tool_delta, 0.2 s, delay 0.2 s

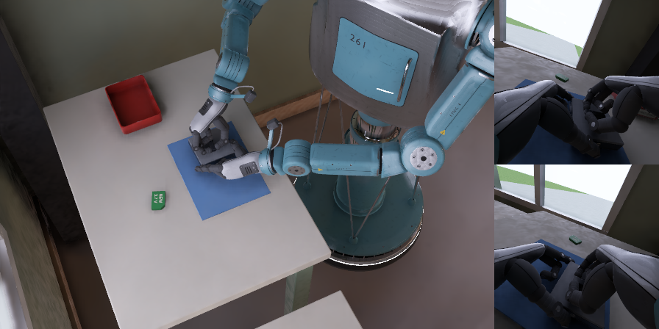R -116 1319 891, 18 90 -39, -90 -1 -44, 2, tips 19 34 106, 19 57 108, 6 45 63. L -108 1323 883, -58 47 66, 74 -3 67, 68, tips 15 8 124, 14 -106 124, 6 -44 71. Base. Camera 1340, -2 84 54, 100 2 0

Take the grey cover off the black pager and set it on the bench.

R497501506501499501498t503525482i506477481m500500500 L497499494500500500504t500502499i500498499m500500501 B500500500
